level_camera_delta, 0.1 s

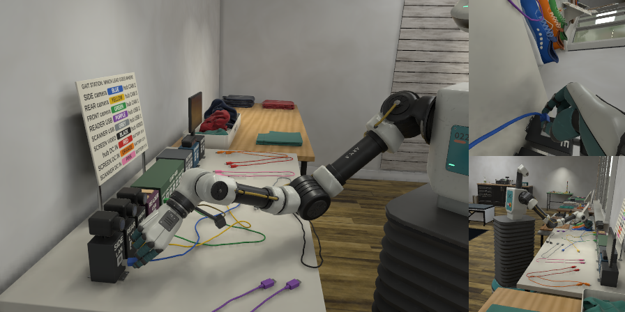R -209 474 740, -66 75 8, -11 0 -99, 0, tips 9 37 123, 17 59 125, 7 45 62, -10 43 56, -22 42 51. Base. Camera 1325, 1 28 96, 100 -2 0

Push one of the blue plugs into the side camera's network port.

R499500501500500500501t512516494i502483493m500500501r500500500l501499500
